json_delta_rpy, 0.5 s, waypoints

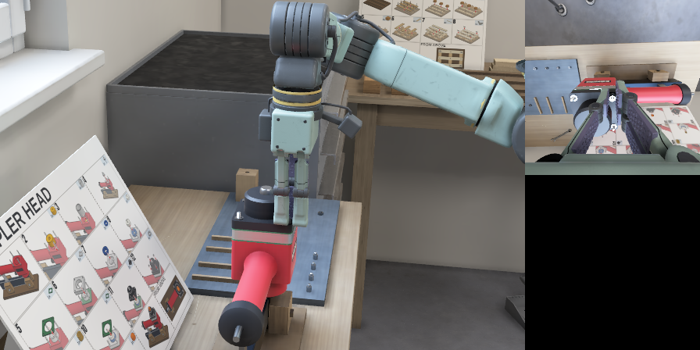R 675 197 200, 0 0 -100, 29 96 0, 10. Base. Camera 843 1219 628, -11 -93 -34, -99 11 3

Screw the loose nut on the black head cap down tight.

{"arm": {"position": {"x": 4.0, "y": 4.8, "z": 0.9}, "rotation": {"roll": -0.2, "pitch": 0.2, "yaw": -48.8}, "grip": 0.12}, "base": {"forward": -0.5, "left": 0.0, "turn_left": 0.0}}
